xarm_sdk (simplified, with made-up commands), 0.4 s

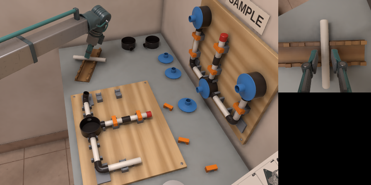R 727 572 909, -34 15 -93, 40 92 0, 28. Base. Camera 682 -455 1662, 20 66 -72, 96 -28 1
arm.set_servo_cartesian([727.1, 572.1, 908.8, 179.9, -21.7, 156.5])
arm.set_gripper_position(250)
base.move(0.0, 0.0, 0.0)

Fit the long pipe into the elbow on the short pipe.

arm.set_servo_cartesian([727.0, 572.7, 896.5, 179.9, -22.2, 156.0])
